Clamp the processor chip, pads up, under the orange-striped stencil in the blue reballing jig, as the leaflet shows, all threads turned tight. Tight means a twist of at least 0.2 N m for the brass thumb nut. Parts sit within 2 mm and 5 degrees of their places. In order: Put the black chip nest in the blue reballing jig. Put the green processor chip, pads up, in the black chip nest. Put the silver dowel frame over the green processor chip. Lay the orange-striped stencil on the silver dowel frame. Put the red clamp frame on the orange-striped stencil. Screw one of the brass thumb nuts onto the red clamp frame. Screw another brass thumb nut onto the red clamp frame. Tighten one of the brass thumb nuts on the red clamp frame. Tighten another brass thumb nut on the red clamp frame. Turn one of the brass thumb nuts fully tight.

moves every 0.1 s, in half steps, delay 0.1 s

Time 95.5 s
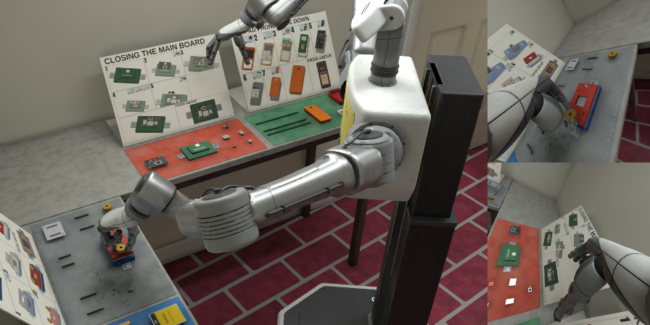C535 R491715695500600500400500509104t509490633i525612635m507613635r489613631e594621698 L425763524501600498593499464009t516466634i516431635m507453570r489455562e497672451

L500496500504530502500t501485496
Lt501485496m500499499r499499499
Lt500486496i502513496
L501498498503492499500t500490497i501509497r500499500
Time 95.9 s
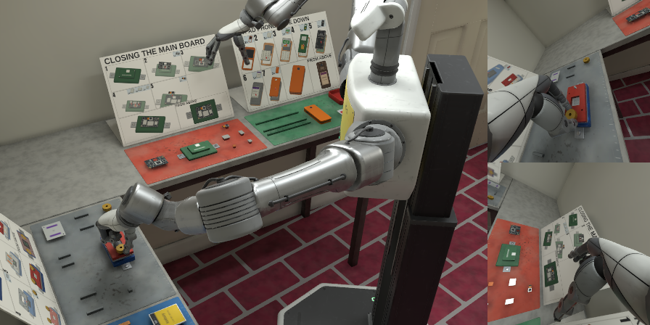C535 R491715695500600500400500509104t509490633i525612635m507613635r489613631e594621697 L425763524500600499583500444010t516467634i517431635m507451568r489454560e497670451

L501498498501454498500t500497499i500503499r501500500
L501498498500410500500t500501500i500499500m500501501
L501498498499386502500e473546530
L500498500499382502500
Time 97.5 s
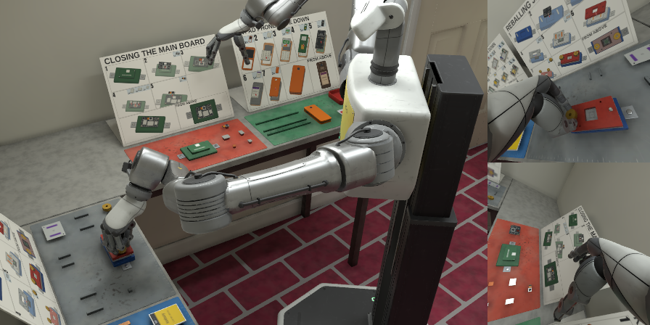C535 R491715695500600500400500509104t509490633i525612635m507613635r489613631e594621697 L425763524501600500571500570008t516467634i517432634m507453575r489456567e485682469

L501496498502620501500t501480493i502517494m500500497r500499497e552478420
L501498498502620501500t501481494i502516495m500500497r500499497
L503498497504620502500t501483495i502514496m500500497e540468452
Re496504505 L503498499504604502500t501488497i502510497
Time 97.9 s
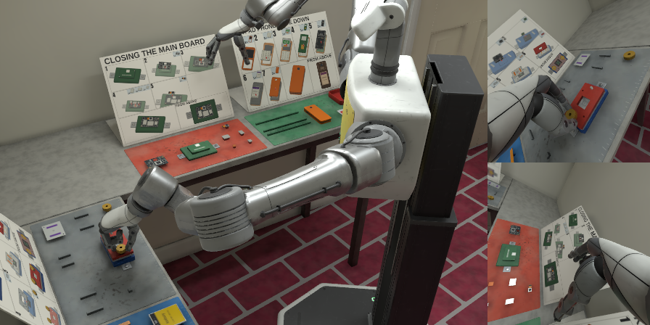C535 R491715695500600500400500509104t509490633i525612635m507613635r489613631e594621697 L425763524501600498600499494009t516467634i516431635m507453571r489455563e495677453

L501496498504524502500t500496499i500504499m500500501r500500501
L501496498503440499500t500501500i500501500m500500502
L501498498502394501500i500499500e475540526
L501498498502382501500t500501500
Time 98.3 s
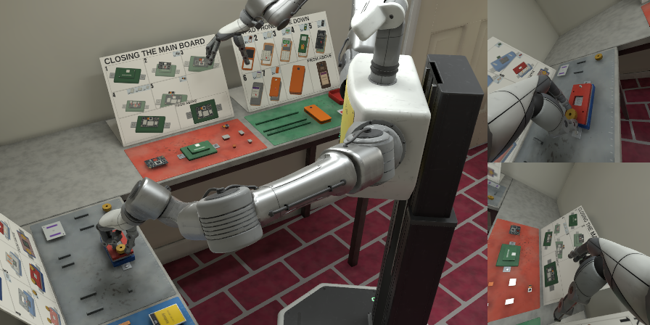C535 R491715696500600500400500509104t509490633i525612635m507613635r489613631e594621698 L425763524501600500598499481011t515468634i516429635m507453571r489455563e496677452

L501498498499380502500e449526573
L502500501497380501500t500501500i500499500
L502498501496380498500e443518599
L502498501496382498500i499500500m499500509r500501509
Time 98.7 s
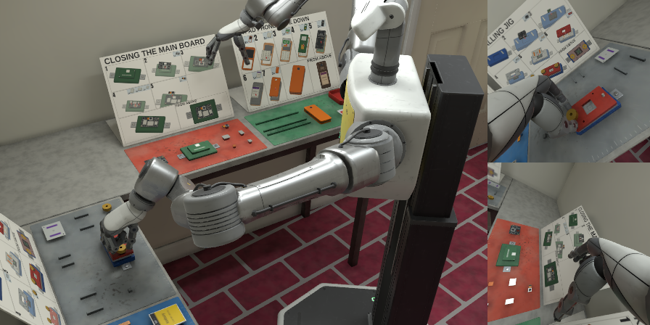C535 R491715695500600500400500509104t509490633i525612635m507613635r489613631e594621697 L425763524500600502585499552013t515470634i517429635m507453571r489455563e489682462

L502496501496382498500t500499500i500499500
L504498500496398498500t501488498i501510498m500500505r500501505e468528584
L503498499496474498500t502478494i503520494m500499498r500499497
L501498498498558499500t503471489i504527489m500500496r500500497
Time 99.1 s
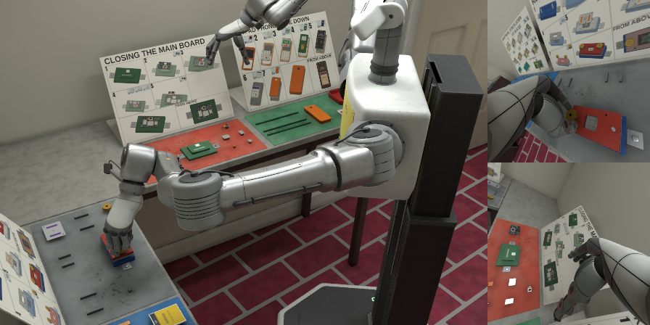C535 R491715696500600500400500509104t509490633i525612635m507613635r489613631e594621697 L425763524500600501518499598010t516468634i517431635m507453579r489456570e481686479

L502496496500606500500t502475491i504524491r500500497e528472429
L502498496499618502500t502476492i504522492m500500497r500500497
L501498498499620502500t502478492i504520493m500500497
L501498498500618500500t502480493i503517494m500500497r500499497e549478412
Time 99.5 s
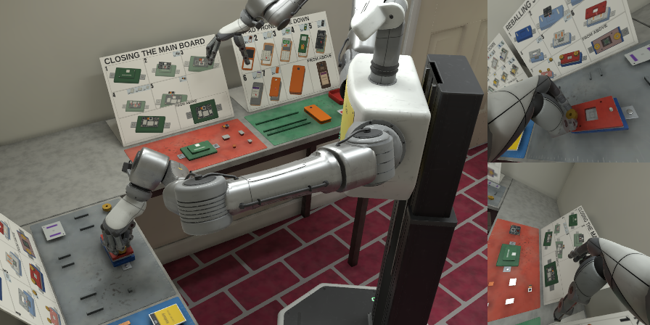C535 R491715695500600500400500509104t509490633i525612635m507613635r489613631e594621697 L425763524500600499578500562008t516467634i517432635m507453574r489456566e488682464

L501498498503618499500t501483494i502515495m500500497r500499497
L503498499503618499500t501484495i501514496m500500497e548474434
L503498499504620502500t501485496i502513496m500500497r500499497
L503496499504604502500t501489497i502510497
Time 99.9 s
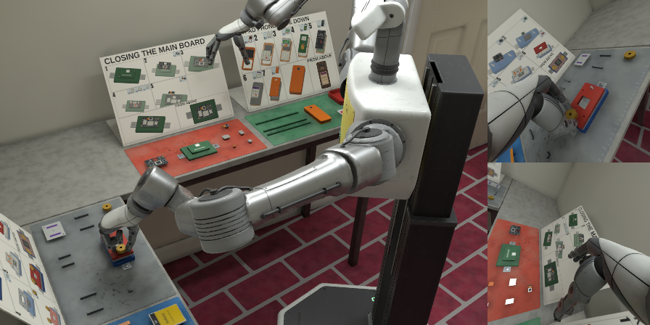C535 R491715696500600500400500509104t509490633i525612635m507613635r489613631e594621698 L425763524501600498600499494009t516467634i517431635m507453571r489455563e495678453

L501496498504526500500t500496499i501504499m500500501r500500501e504490495
L500498500503440499500t500501500i500501500m500500502
L500498500502394501500t500501500i500500499e473536530
L502498501501382503500t500501500
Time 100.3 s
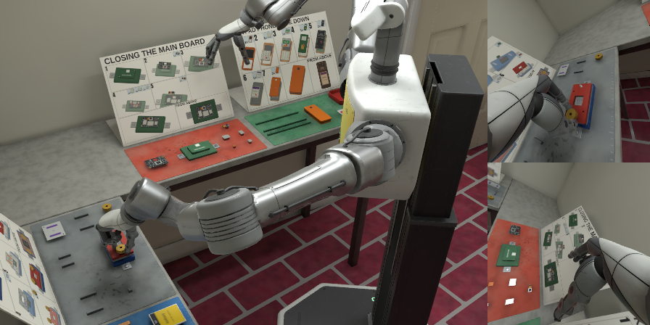C535 R491715695500600500400500509104t509490633i525612635m507613635r489613631e594621698 L425763524501600499596499472010t516468634i517430635m507453570r489455562e497676450

L501496498499380502500i500499500e449524573
L500498500497382501500
L502498501496382500500e447520597
L502498501496382498500t500500501i499499500m500500509r500502508
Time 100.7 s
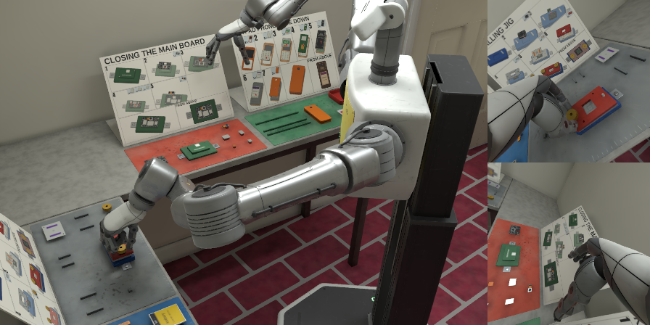C535 R491715695500600500400500509104t509490633i525612635m507613635r489613631e594621698 L425763524500600502585499552013t515470634i517429635m507453571r489455563e489682462

L502496501498380499500t500499500i499503500
L504498500496396498500r500501507e467530586
L503498499496474498500
L501498498498558499500t501492498i501504499r500499500e512480468
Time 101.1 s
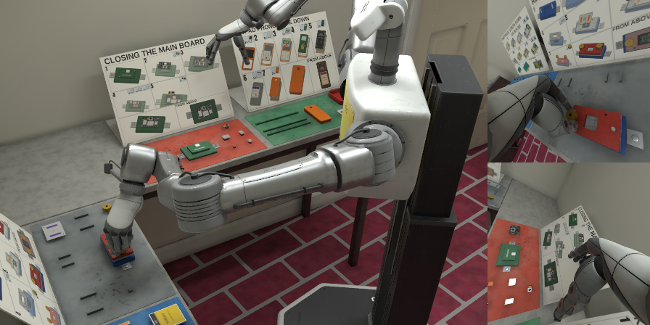C535 R491715696500600500400500509104t509490633i525612635m507613635r489613631e594621697 L425763524500600501518499598012t515470634i516430635m507453580r489457571e481687479

L503498497500606500500t501485496i502511496m500500497r500500497
L503496497500616500500t502478494i503517495
L503498497499618502500t502479494i503517495m500500496r500500497e545478413
L502498496502618501500t502479493i503518494m500500497r500500497
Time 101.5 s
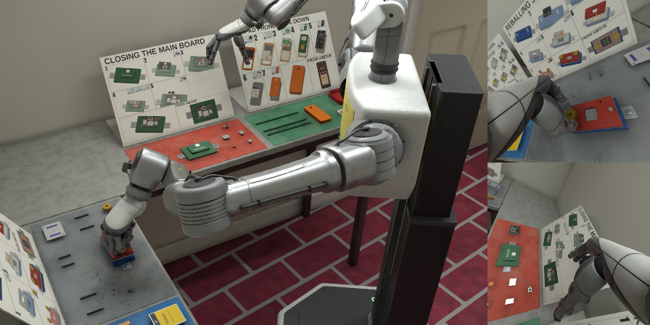C535 R491715696500600500400500509104t509490633i525612635m507613635r489613631e594621698 L425763524501600500572500570009t516467634i517431635m507453578r489456569e485683468

L502498496502618501500t502481494i502516494m500500497r500500497e552478420
L501498498502618501500t501483495i501514495m500500497r500500497
L503498499502618501500t501485495i501513496m500500497r500499497e536466455
L502498496504612500500t501485496i502512497m500500497r500499497
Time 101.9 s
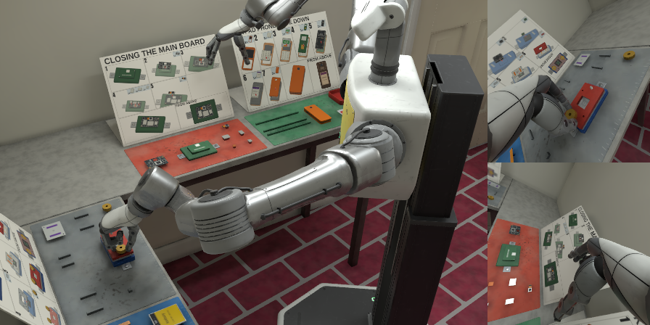C535 R491715696500600500400500509104t509490633i525612635m507613635r489613631e594621697 L425763524500600498600499494009t516467634i517431635m507453574r489456565e495679453

L499496497504572500500t501486496i502513496m500500497r500499497
Lt501487496i502514496m500500497
Lt501486496i502513496m500499497r500499498
L501496498502500501500t501486496
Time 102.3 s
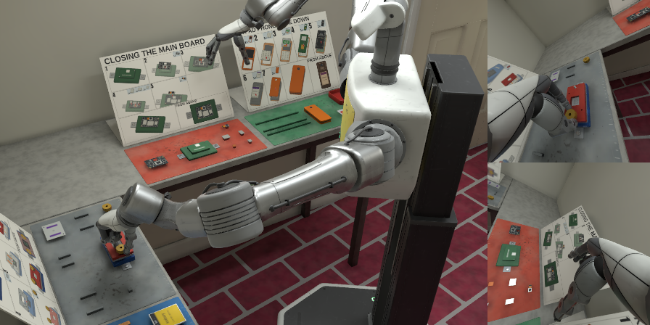C535 R491715696500600500400500509104t509490633i525612635m507613635r489613631e594621698 L425763524500600499583499444009t516467634i516431635m507453570r489455562e498672450

Lt501486496r500499499
Lt501486496m500499499
Lt501486496
Lt501486496
L501498498500476500500t501493498i501506498
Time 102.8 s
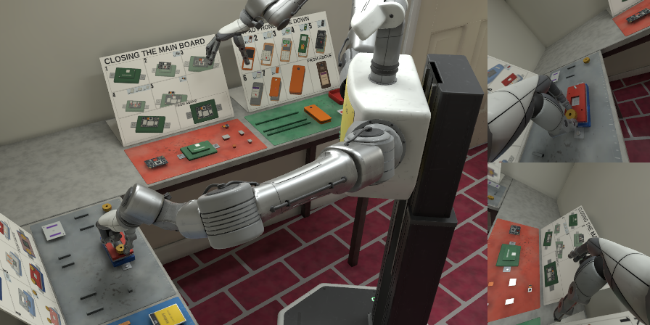C535 R491715695500600500400500509104t509490633i525612635m507613635r489613631e594621698 L425763524500600500583500444010t516467634i517431635m507451568r489454560e498672450

L501498498500430500500t500499500i500501500e495542502
L501498498500396500500t500501500i500499500
L500498500500384500500t500501500e463536542
L502498501499382502500t500501500i500499500
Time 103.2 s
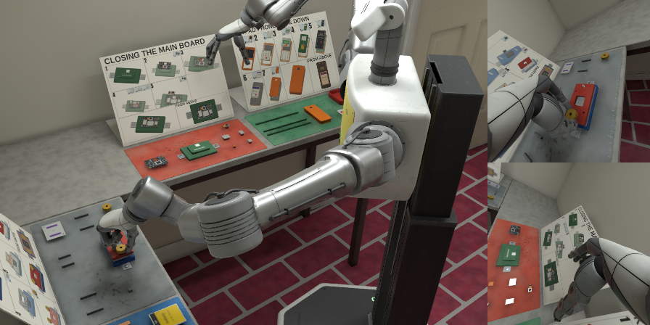C535 R491715695500600500400500509104t509490633i525612635m507613635r489613631e594621697 L425763524501600501600499492012t515469634i517429635m507451567r489454560e495680452

L501498503497382501500i500499500e445524582
L502500501496382498500
L502498501496382498500i500501500e448520599
L504498502496384498500i499502501m499502513r500503511
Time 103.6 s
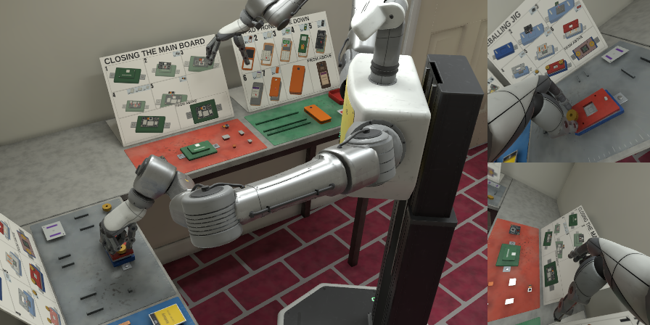C535 R491715696500600500400500509104t509490633i525612635m507613635r489613631e594621697 L425763524500600502572499569015t515471635i517428635m507451567r489454560e485685468

L504498502496382498500i499503501
L504500502496432498500t501495499i500501500
L503500499496522498500t501489497i501506497m500499501r500499500e498492499
Re497504503 L503498497498590499500t500498500i500502499m500500501r500500501
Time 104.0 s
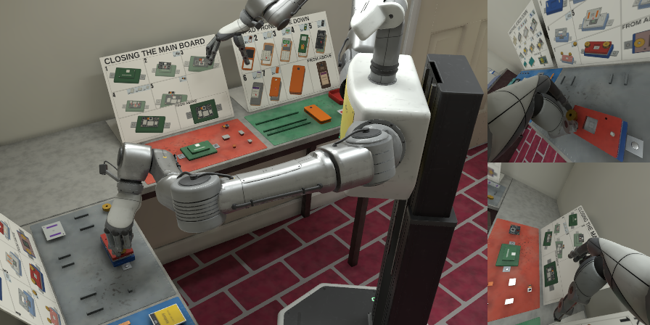C535 R491715696500600500400500509104t509490633i525612635m507613635r489613631e594621698 L425763524500600501519499598012t515470634i516430636m507453580r489457571e481689479

L504496495500614500500t500498500i500505500
L503498497500618500500t500491498i501511498m500500498r500500499
L503502499500618500500t502482495i503518495m500500496r500500497e547484416
L503502499502620501500t502484495i503516495
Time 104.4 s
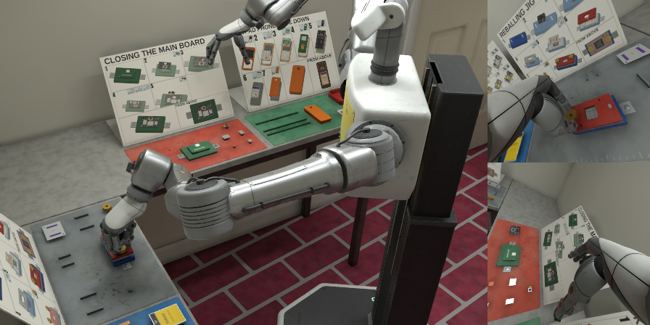C535 R491715695500600500400500509104t509490633i525612635m507613635r489613631e594621697 L425763524500600499578500562011t515469634i516431636m507453580r489457571e487683466

L503500499502620501500t501488497i502511497m500500497r500500497e551478427
L505500498503620499500t501491498i501508498m500500497r500500497
L505500498503620499500t500493498i500506498m500500497r500500497e528458469
L503500499504570500500t500497499i500504499m500500499r500500499
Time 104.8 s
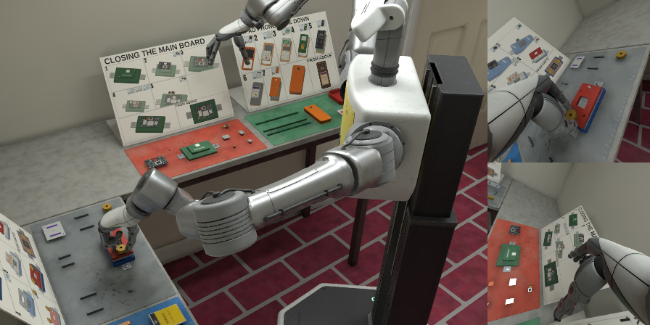C535 R491715695500600500400500509104t509490633i525612635m507613635r489613631e594621697 L425763524501600498596499474010t515468634i517431636m507453575r489457566e497676450

L503500499504480502500t500501500i501501500m500500502r500500502
L503500499502412501500
L501498498502386501500t500501500i501500500e466538541
L501498498502382501500t500501500i500500499
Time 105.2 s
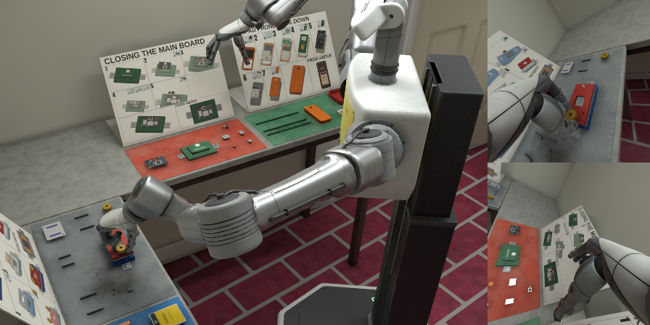C535 R491715696500600500400500509104t509490633i525612635m507613635r489613631e594621698 L425763524501600500600499492012t515470634i517430636m507453576r489457568e495680453

L502498501499382502500t500501500e445520582
L502498501497382501500t499503500i499498500
L502498501496380498500i499498500
L504500500496382498500t500499500i499502500m500500504r500500504e455528598
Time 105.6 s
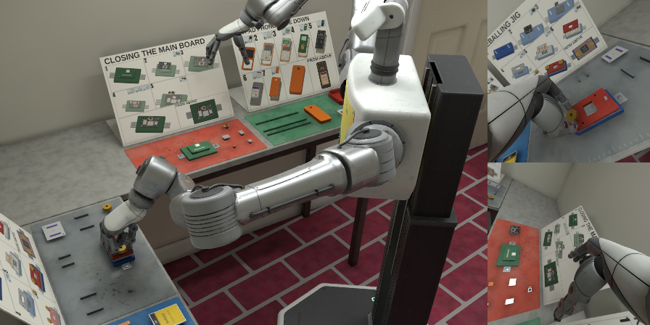C535 R491715696500600500400500509104t509490633i525612635m507613635r489613631e594621698 L425763523499600502573499569015t515472634i517429635m507453576r489457568e485686468

L504498502496382498500t501489498i501509498m500500503r500500503
L504496502496432498500t500498500i499501500m500500503r500500503e473492569
L504498502496520498500t500497500i500502500
L503496499498590499500t501488497i502513496m500500499r500500498
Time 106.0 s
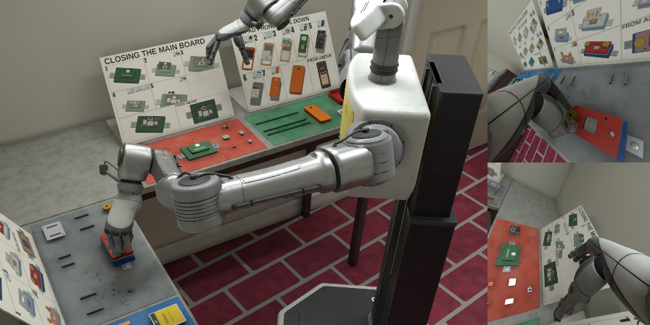C535 R491715696500600500400500509104t509490633i525612635m507613635r489613631e594621697 L425763524500600500521500598012t515470634i516430635m507453579r489457571e481685479

L504498495500616500500t502478493i504522492m500500496r500500497
L502498496500618500500t502480493r500500497
L503498499502618501500t501482494i502518494m500500497r500500497e548478410
L502498501502620501500t501483495i502516495m500500497r500500497
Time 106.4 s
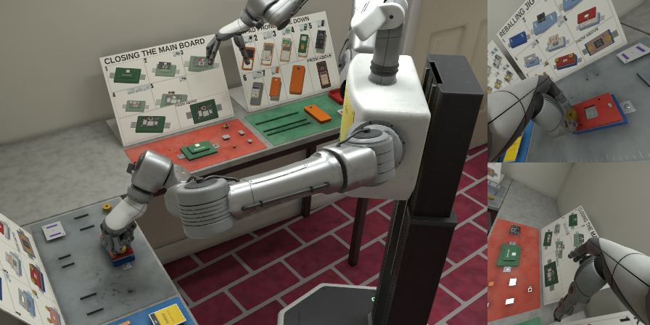C535 R491715695500600500400500509104t509490633i525612635m507613635r489613631e594621697 L425763524500600499578500562009t516468634i517432635m507453576r489457569e486683466

L503496499502620501500t501484495m500500497r500500497
L503498499503620499500t501485496i502515495m500500497r500500497e545474439
L503498499503618499500t501486496m500500497r500499497
L503496499504568500500t500493498i501508498m500500499r500500499
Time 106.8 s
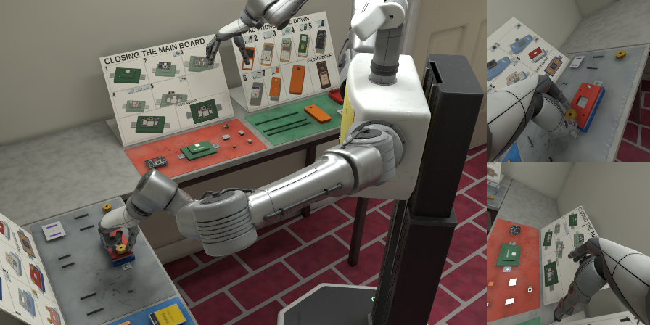C535 R491715695500600500400500509104t509490633i525612635m507613635r489613631e594621697 L425763524501600498596499473009t516468634i516432635m507453572r489457564e497675450

L503496499504480502500t500501500i500501500m500500502r500500502e501512498
Re497502503 L501498498502412501500i501500500
L501498498502386501500t500501500i500499500
L500496500499382502500t500501500e451528563
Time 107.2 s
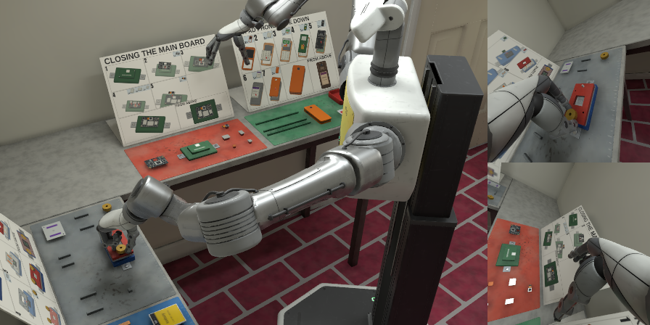C535 R491715696500600500400500509104t509490633i525612635m507613635r489613631e594621697 L425763524501600500598499482011t515469634i517430636m507453573r489456565e497678451

L502498501497380501500t500501500i500499500
L502498501497382501500e441522594
L502498501498382499500t500501500
L502496501496382498500i500501500m499500506r500500506
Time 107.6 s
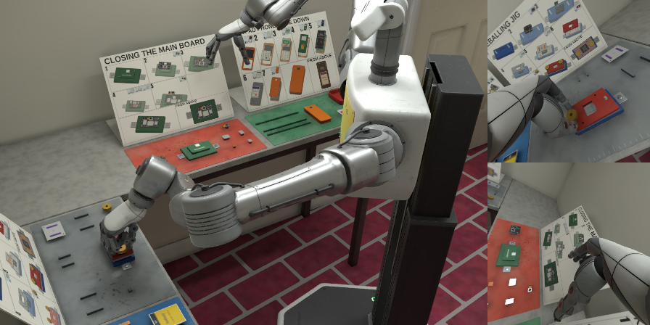C535 R491715696500600500400500509104t509490633i525612635m507613635r489613631e594621697 L425763524500600502573499569014t515471634i517429636m507453574r489456566e485684469

L504498500496382498500t500493499i500508498m499500505r500500505e463528595
L504498502496430498500t502482496i502517495m500500501r500499501
L502496501496520500500t503473491i504525490m500500497r500500497
L501498498497588501500t502478493i504522492r500500497
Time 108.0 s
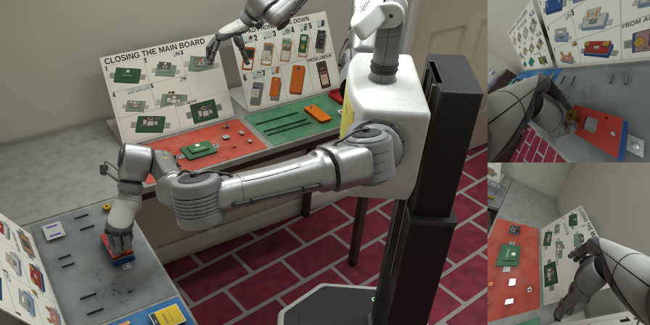C535 R491715696500600500400500509104t509490633i525612635m507613635r489613631e594621698 L425763524500600501519499598010t515469634i517432635m507453578r489456570e481687480

L502496496500614500500t501480493m500500497r500500497e531474422
L501498498500618500500t501481494i502520493m500500497r500500497
L500498500502618501500t501482495i501518494m500500497r500500497
L502498501503618499500t501484495i501516494m500500497r500499497e552480416
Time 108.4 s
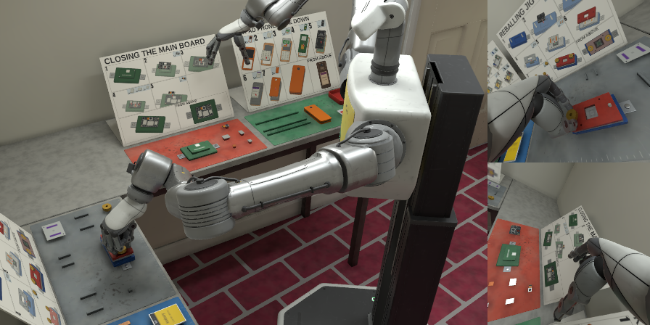C535 R491715695500600500400500509104t509490633i525612635m507613635r489613631e594621697 L425763524500600499585500553009t516468634i517432635m507453573r489456565e489682461

L503498499503618499500t501485496i502515495m500500497r500499497
L503498499504620502500t501487496i502513496m500500497r500499497e545470441
L503498499504620500500t500488497i502513496m500499497r500499498
L503496499504594500500t500489497i502512496
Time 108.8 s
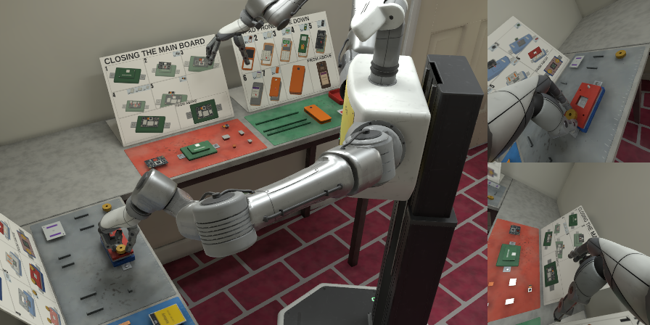C535 R491715695500600500400500509104t509490633i525612635m507613635r489613631e594621697 L425763524501600498599499483009t516468634i516432635m507453570r489455562e496678451

L501496498504548502500t500489497i502513496r499499499
Lt500489497i502514496m500499499
Lt500487497
Lt500487497i502515496
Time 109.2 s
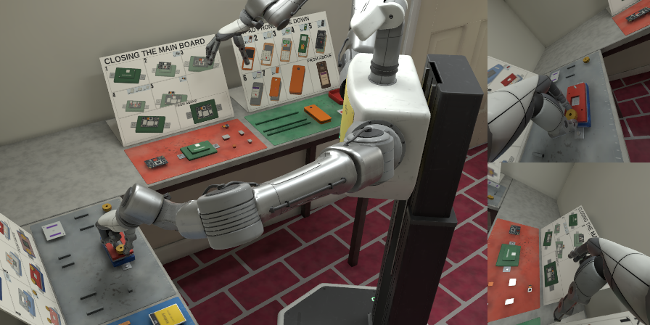C535 R491715696500600500400500509104t509490633i525612635m507613635r489613631e594621697 L425763524500600499583500444010t516468634i516432635m507452568r489454560e498672450

L503498499501474498500t500494498i501508498
L503498499501430498500t500500499i500500499e495540502
L503498499500396500500t500497499i500503499m500502512r501503511
L501498498499382502500t500492499i501509498m500502510r501502508e463538542
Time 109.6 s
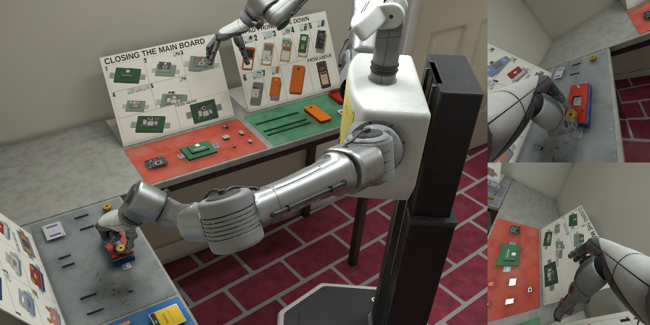C535 R491715696500600500400500509104t509490633i525612635m507613635r489613631e594621697 L425763524501600500593499462011t516468634i516430635m507451567r488454560e498676449

L502496501499430502500t501486497i502515496m500501505r500501504
L502498501497520501500t502478494i504522493m500500497r500500497
L503500499497590501500t502480494i503520494r500500497e525476470
L503500497500616500500t502483495i503516495m500500497r500499497
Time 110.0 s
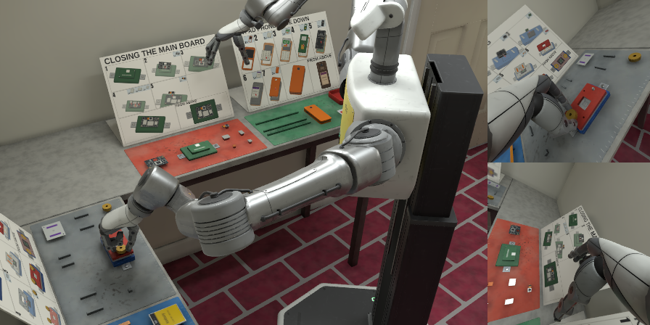C535 R491715696500600500400500509104t509490633i525612635m507613635r489613631e594621698 L425763524501600500600499503009t516467634i516432635m507453575r489456567e495680453

L503498499502592501500t501487496i502514496m500500497r500499497
L500498500504548502500t501491498i502511497m500500497r500499497
Lt500493498i501509497m500500497r500499497
Lt501494498i501507498m500499498
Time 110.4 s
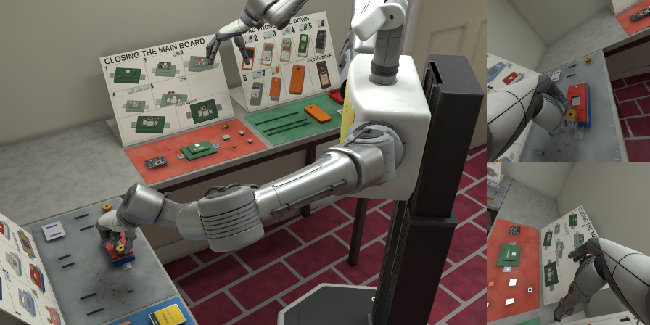C535 R491715695500600500400500509104t509490633i525612635m507613635r489613631e594621697 L425763524500600500583500444009t516468634i517431635m507453570r489455562e498673449

L503498499500500500500t501494499i501505499r500499500
Lt501493498i501506498m500499501r500500501
Lt500496499i500504499m500500501
Lt500501500i500501500m500501500r500500499
Li500501500r500500499
Lt500501500i500500499
Lt500501500i500499500
